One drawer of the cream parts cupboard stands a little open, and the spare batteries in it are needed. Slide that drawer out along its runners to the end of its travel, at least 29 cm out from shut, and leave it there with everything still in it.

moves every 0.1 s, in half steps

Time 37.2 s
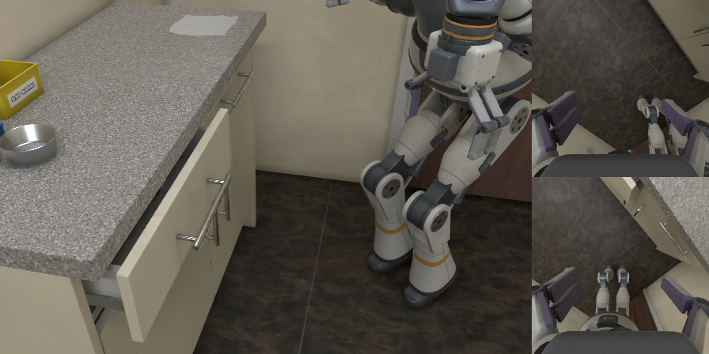C535 R524570498500600500446500584120e519536561 L565594410500600500446500584120e579534476

L500500500500500500494
L494504500503496506500
L485510502508492512486
L470518505515488519500
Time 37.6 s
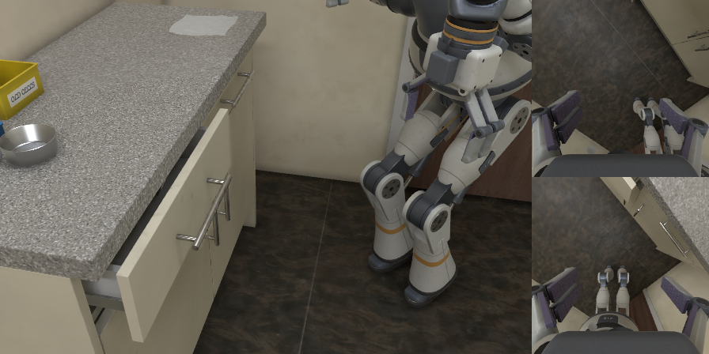C535 R524570498500600500446500584120e519536561 L563596410494600503443494582108e580533475

L456524509518484525483
L444532511519482529500
L431540513519480529492
L424544514519480529500
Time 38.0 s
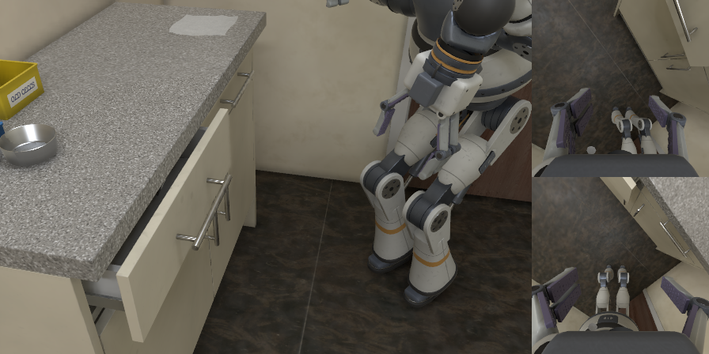C535 R524570498500600500446500584120e519536561 L551603412475596515436472572090e580534469

L421546514519480529492e491520475
L421546514518482530500e489522476
L421544514518482530492e491522475
L420544513520480532500e492524473
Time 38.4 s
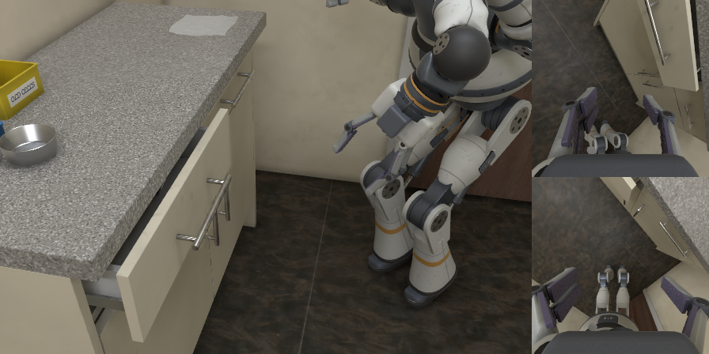C535 R524570498500600500446500584120e519536561 L535612415454586523436450558073e579539464

L420544513521480530492
L420544513518480530500
L420542513518480530492
L421542514518480530500
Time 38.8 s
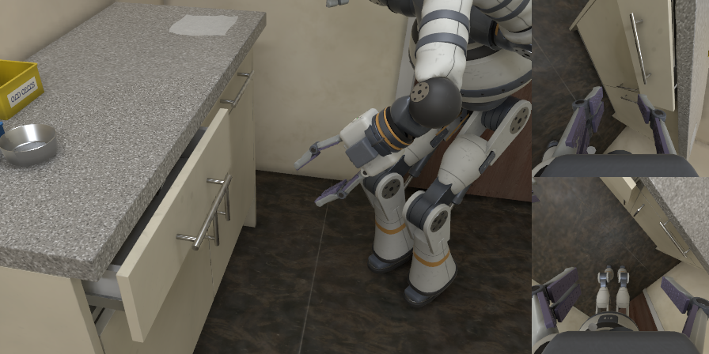C535 R524570498500600500446500584120e519536561 L519621418435571527441430541057e577545458

L421540514519480529494
L421538514519480529500
L425536513519480529500e485550478
L431532513518480530500
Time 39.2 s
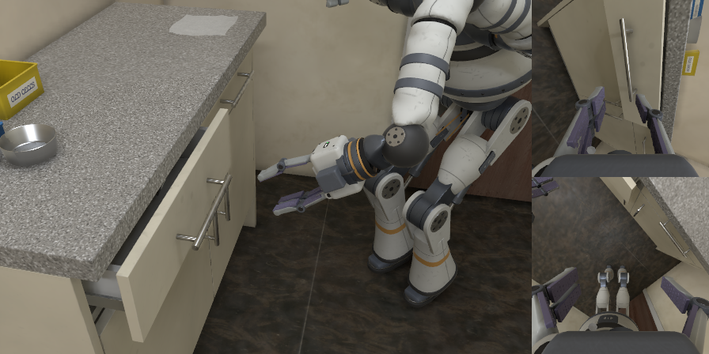C535 R524570498500600500446500584120e519536561 L503629421419553526452415523050e574554452

L441528511518480530500
L455520507517482526500
L468512505514484521500
L480506504509490514500
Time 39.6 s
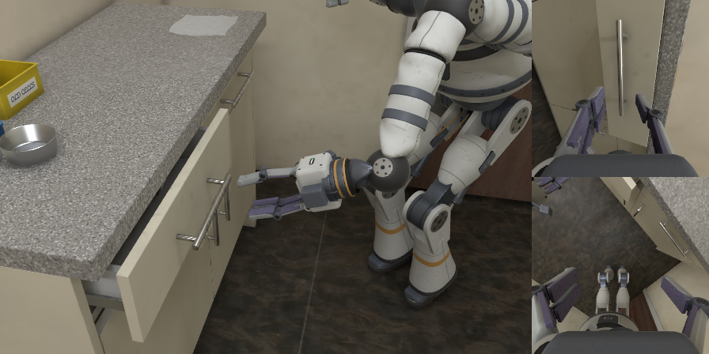C535 R524570498500600500446500584120e519536561 L494632422409536521465407509050e573562448

hold
hold
hold
L482506505500500500492
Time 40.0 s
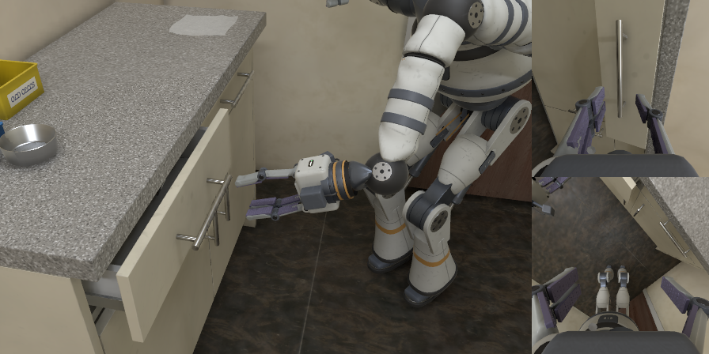C535 R524570498500600500446500584120e519536561 L494632422408534521466406507050e573563448

L462514509
L447520511500498500500
L444522511
L451518509
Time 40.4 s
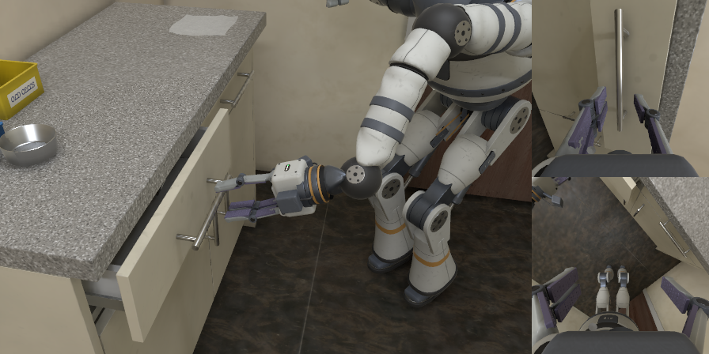C535 R524570498500600500446500584120e519536561 L483636424408534520466406507042e571570449

L461514507
L475508507
L485506505499500501460
L490504502500500500460
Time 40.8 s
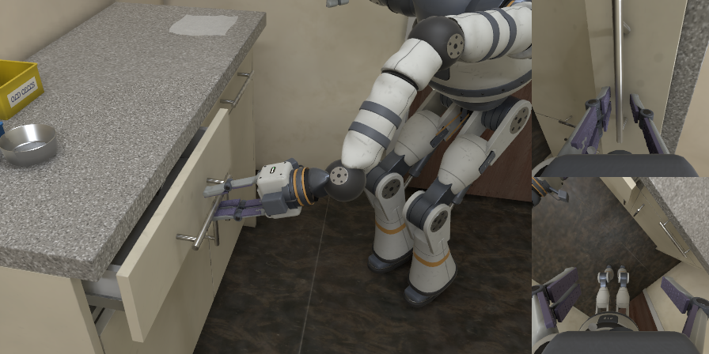C535 R524570498500600500446500584120e519536561 L478638425408534520467406508020e569575450

L494502500500498500469
hold
L497498500
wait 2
L508498497
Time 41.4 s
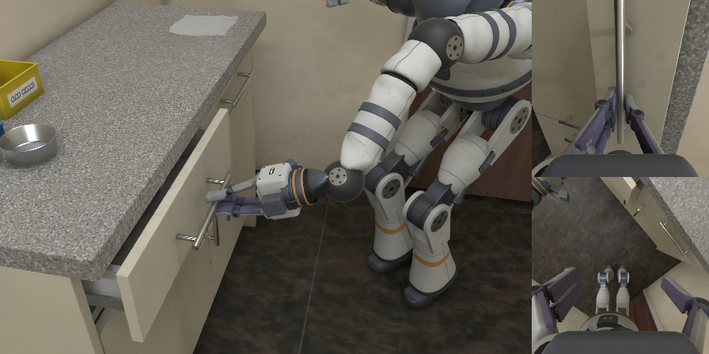C535 R524570498500600500446500584120e519536561 L478639425408534520466406507011e569576450

L524498495
L548498490e505470494
L567498483e511466491
L583498481
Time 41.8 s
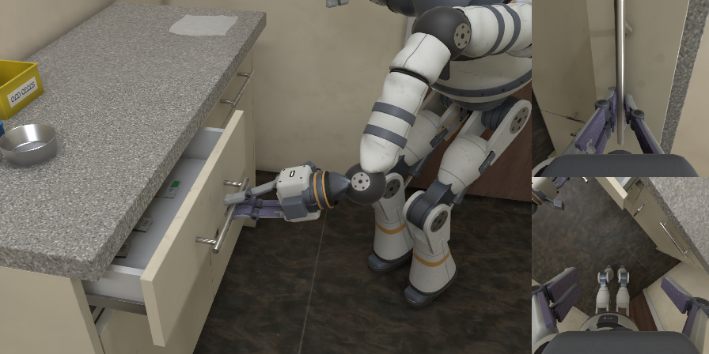C535 R524570498500600500446500584120e519536561 L489639423408534519467406507011e571571448

L594498478
L602498478
L604498476
L601498476e530478471
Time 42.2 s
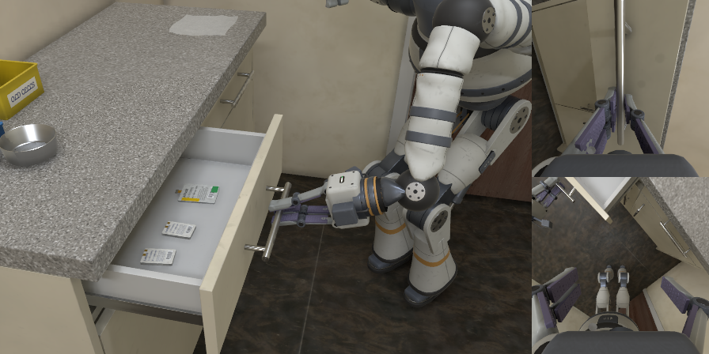C535 R524570498500600500446500584120e519536562 L509639419408534519467406507011e576563443

L601498476e531480472
L601498476e531484472
L600498478e533488470
L584498480e530492473
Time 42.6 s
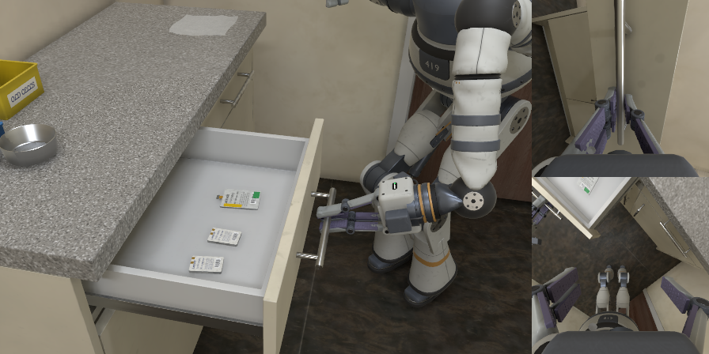C535 R524570498500600500446500584120e519536561 L529639414408534519467406507011e583560437

L563498485e523494481
L545498490e515498487
L535498492
L528498493
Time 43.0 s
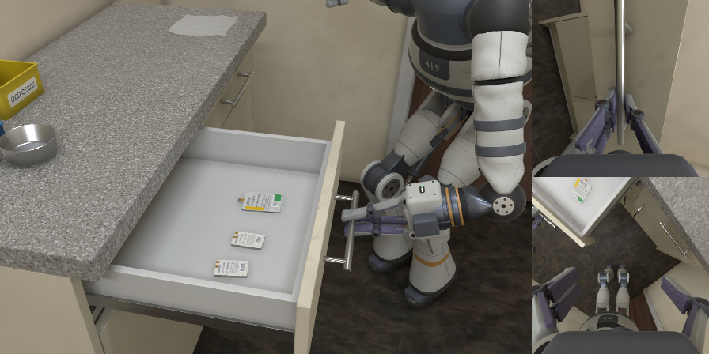C535 R524570498500600500446500584120e519536561 L537639413408534519467406507011e586560434

L521498495
L514498497
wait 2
L508498497500502500511
L504498498500502500535
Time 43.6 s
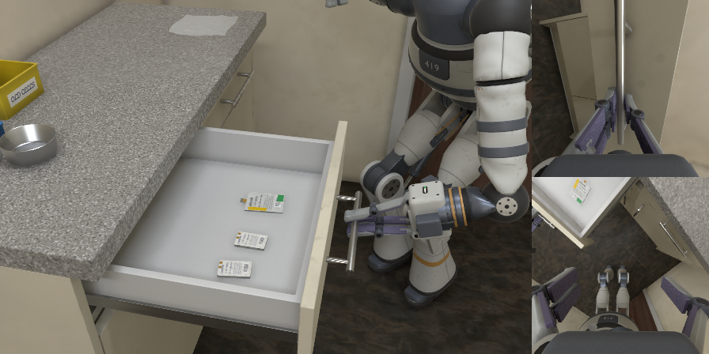C535 R523570498500600500446500584120e519536561 L538639412408534519467406507011e587560433

hold
hold
hold
hold
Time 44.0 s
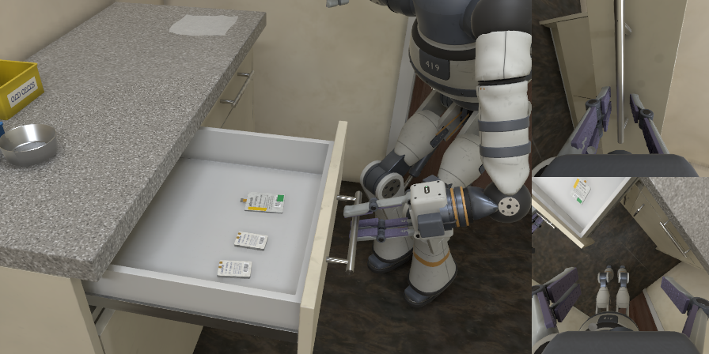C535 R524570498500600500446500584120e519536561 L539638412408534519467406507043e587560433

L497500500
L500500500500500500520
L510496498
L527490495500500500533
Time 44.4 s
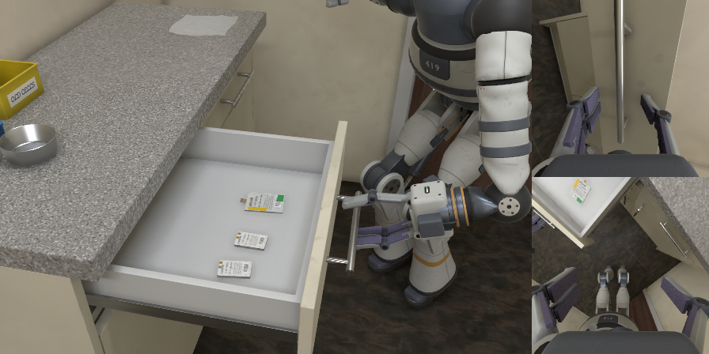C535 R524570498500600500446500584120e519536561 L539638412408534519467406507066e588559433

L546482491
L562476486500500500537
L569474485e528484488
L569476485500502500519
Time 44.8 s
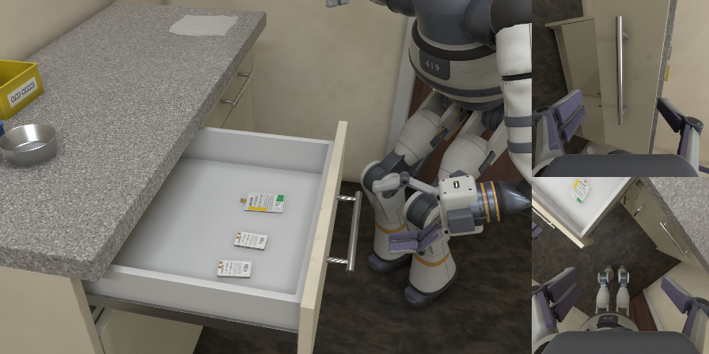C535 R524570498500600500446500584120e519536561 L551634410408534519467406507114e593556431

L555480488
L535486492
L518494495
hold
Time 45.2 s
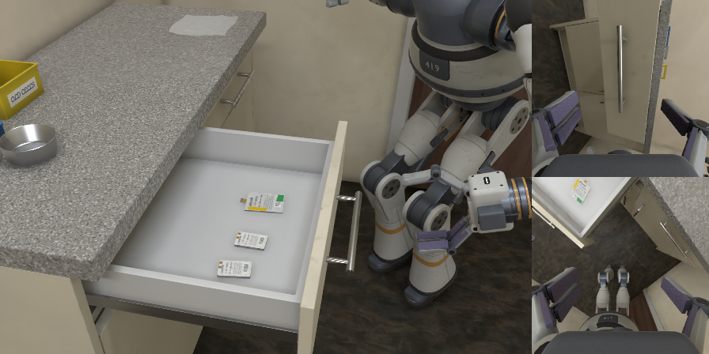C535 R524570498500600500446500584120e519536561 L559631408408534520467406508120e596554429

hold
hold
hold
hold
hold
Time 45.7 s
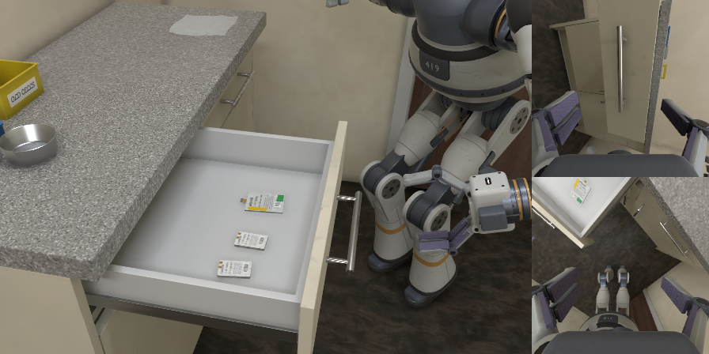C535 R524570498500600500446500584120e519536561 L559631408408534520467406508120e597554429

hold
hold
hold
hold
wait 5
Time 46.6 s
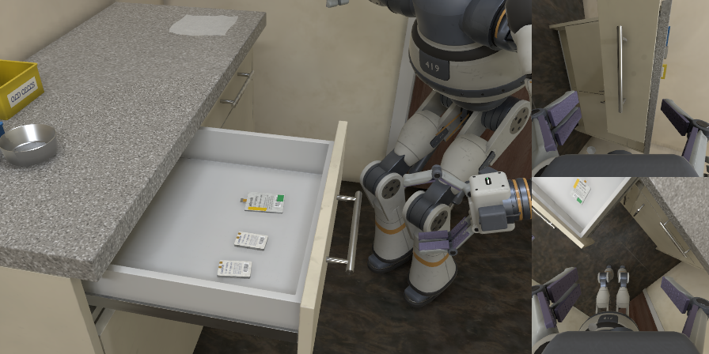C535 R524570498500600500446500584120e519536561 L559631408408534520467406508120e597554429

done
